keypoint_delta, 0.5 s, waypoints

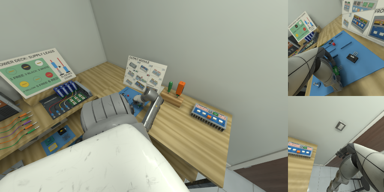R 472 256 106, 0 100 0, 89 0 46, 104, tips 9 -10 133, 25 112 135, 7 113 135, -11 113 131. L -44 651 546, -1 100 3, 85 3 -53, 22, tips 15 -24 122, 17 -77 123, 7 -47 80, -11 -44 71. Base. Head 63 45. Camera 661, 0 70 71, 100 0 0

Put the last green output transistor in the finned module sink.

R500500500500500501500500501 L500501501483499509515500489t500494499i500507499m500500497r500500498 B500500500
